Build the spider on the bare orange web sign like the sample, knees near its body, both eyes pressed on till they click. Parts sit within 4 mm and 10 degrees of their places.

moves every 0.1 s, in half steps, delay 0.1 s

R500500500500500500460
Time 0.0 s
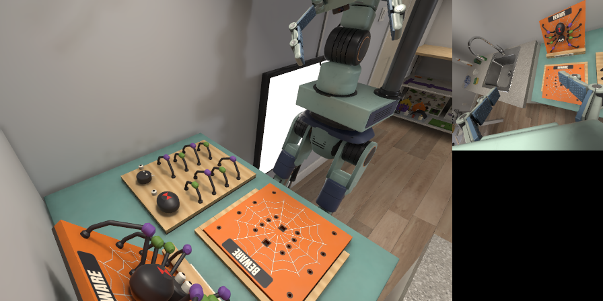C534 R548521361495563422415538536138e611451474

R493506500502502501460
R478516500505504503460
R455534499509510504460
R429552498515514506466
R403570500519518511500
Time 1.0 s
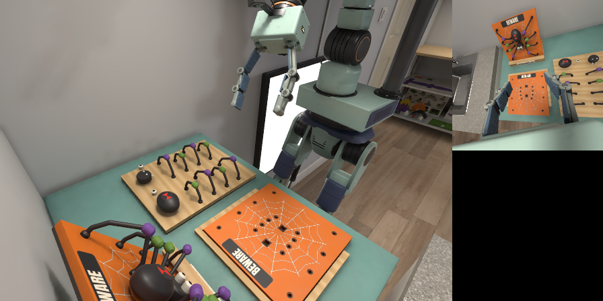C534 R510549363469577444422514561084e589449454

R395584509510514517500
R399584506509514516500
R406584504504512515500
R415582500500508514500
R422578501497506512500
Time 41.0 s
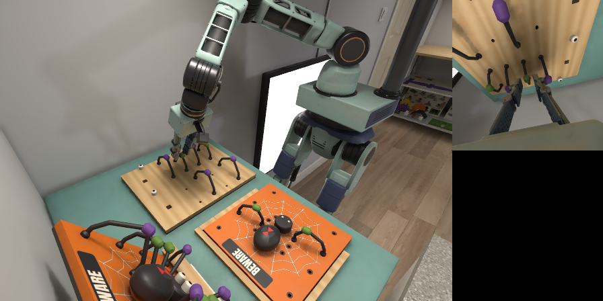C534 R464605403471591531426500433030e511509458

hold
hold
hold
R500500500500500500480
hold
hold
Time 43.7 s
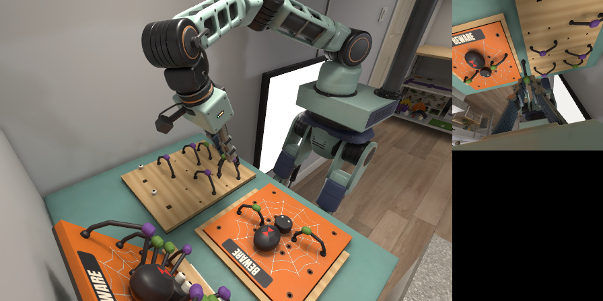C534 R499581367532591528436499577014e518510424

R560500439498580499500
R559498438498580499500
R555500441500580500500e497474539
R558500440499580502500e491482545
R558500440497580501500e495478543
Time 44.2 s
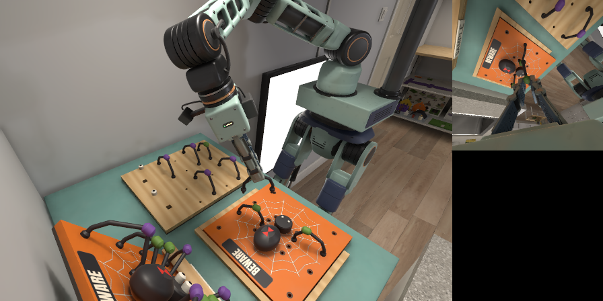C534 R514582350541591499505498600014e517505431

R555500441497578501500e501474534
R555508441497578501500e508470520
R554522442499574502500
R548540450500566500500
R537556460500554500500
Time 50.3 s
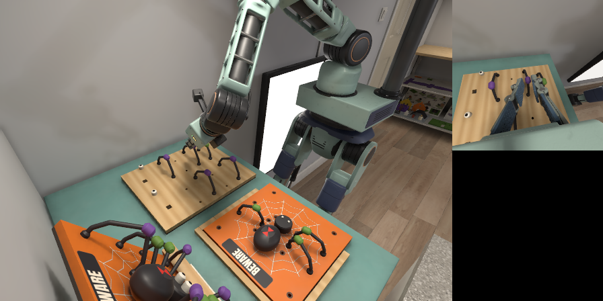C534 R474597406467568565573474564021e526496423

hold
hold
R498504503500500500508
R496508507
R494516513
R492520516
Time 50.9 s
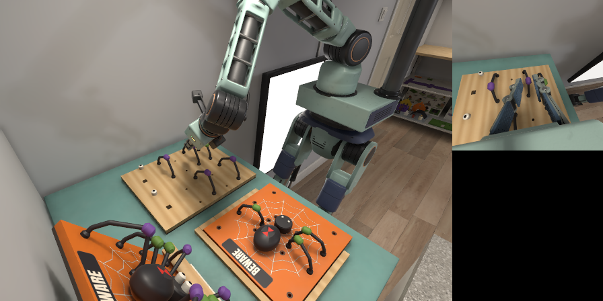C534 R473599407466568565573475564029e526496423

R492518516
R493510510
R497504505
R499502502500498500500
hold
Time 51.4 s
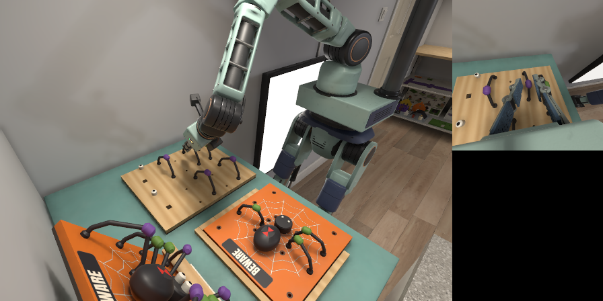C534 R472602410467568565573474564029e524498424

hold
R500498500500500500480
hold
hold
hold
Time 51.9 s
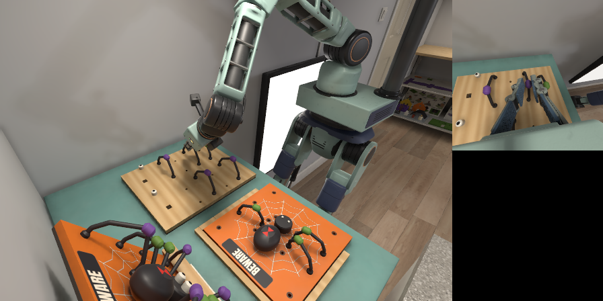C534 R472602410466568565572474564015e524497424

hold
hold
R500498500500500500494
R500490500
R501476498
R506452492500494500500
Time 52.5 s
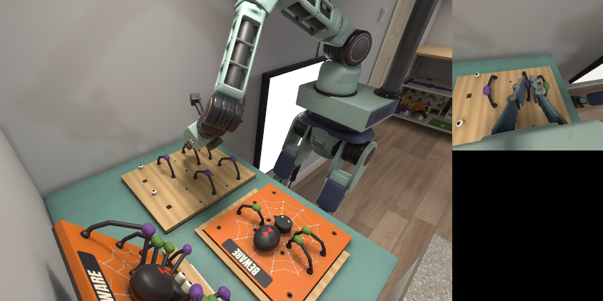C534 R472601410466568565572474564014e524497424

R513432480500484500500
R525424464500472500500
R536428447501458498500
R548446426500442500500e551438510
R557468413500432500500e548448508
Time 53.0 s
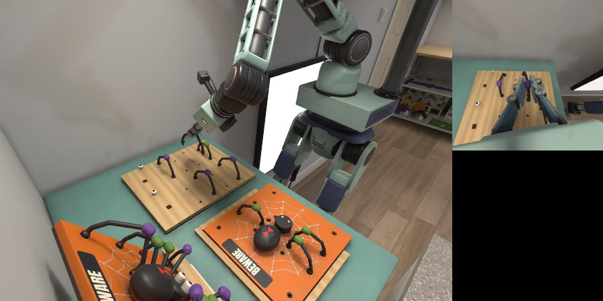C534 R477584402453568556557474578014e534483427

R561486406500426500500e545458504
R562496405500426500500e540464505
R562500405500426500500e533470508
R562500405501426498500
R565500404499424497500
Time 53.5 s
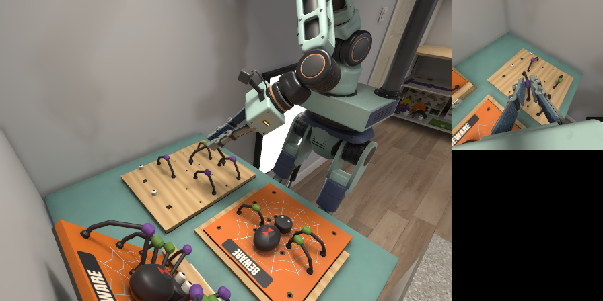C534 R493580377428567515496474596014e545471429

R564500406498426499500
R565502404498424499500
R565502404499424497500e499492523
R564500406499424497500e487500523
R562502405498424499500e478508519
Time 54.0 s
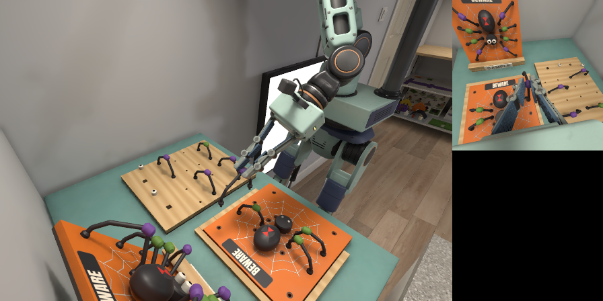C534 R510580351435568465434473570014e550467432

R562512409498426499500e462524510
R557526416498432499500
R544540431498444499500
R533556445498456499500
R518560466498474499500
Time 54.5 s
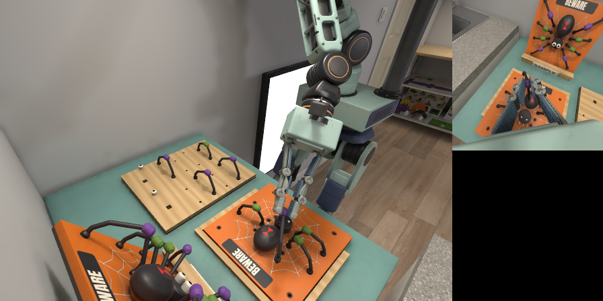C534 R527585328469569434405473516014e540474433

R506554485498488499500
R499536494
R496522499
R497512501
hold
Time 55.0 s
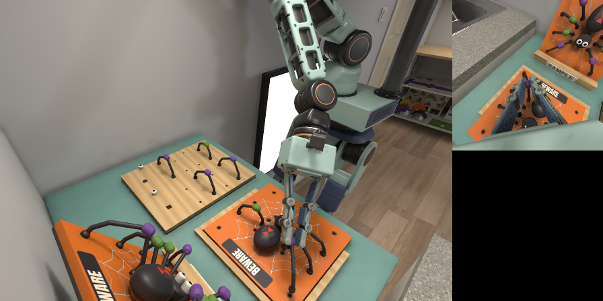C534 R529597323479568430404474504014e529487430

R498500499500500500500
R500500500
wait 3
R500502500
R500504500
R498508499
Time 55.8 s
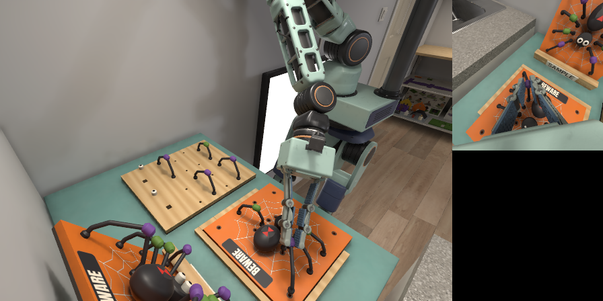C534 R529598323479568430404474504014e528487430

R498510499500498500500
R500512500
R500510500
R500510500
R500512500
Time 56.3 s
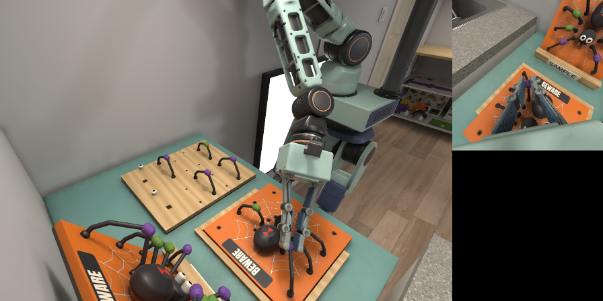C534 R529601323479568430404474503014e527490430

R500510500
hold
hold
R500502500500500500510
hold
hold
